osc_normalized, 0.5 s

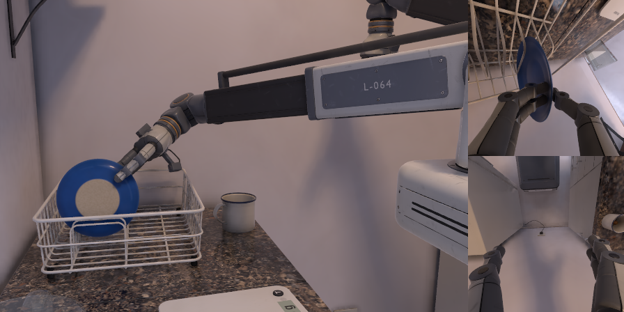R 574 64 329, 0 0 -100, 0 100 0, 126, tips 0 -75 146, 12 74 147, -12 74 147. L 463 687 174, -59 64 -49, -80 -43 42, 0, tips 0 12 146, 12 -2 144, -12 -4 145. Camera -417 645 372, 96 -21 -18, -22 -98 0

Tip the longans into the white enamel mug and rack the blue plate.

[0.000, 0.000, 0.000, 0.000, 0.000, 0.000, -1.00, 0.000, 0.000, 0.000, 0.000, 0.000, 0.000, 0.000, 0.000, 0.000, -0.011, -0.001, -0.154, 0.000, 0.000, 0.000, 1.00, 0.000, -0.007, -0.007, 0.000, 0.000, 0.000, 0.000, -0.005, 0.006]
